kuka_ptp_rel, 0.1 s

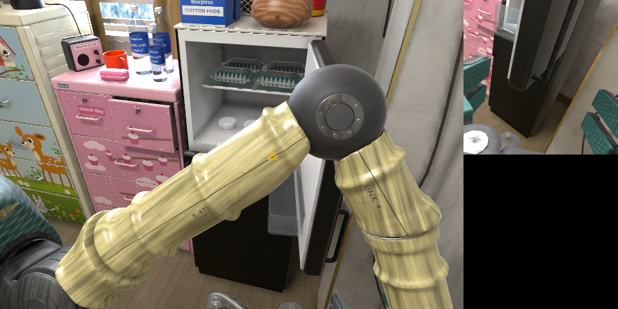R joints 158 44 -88 112 -109 109 14, 263 -738 960, 88 44 -15, 45 -89 0, 112. Torso joints 525. Camera -159 -578 1557, 80 22 -55, 26 -97 0

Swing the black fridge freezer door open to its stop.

END
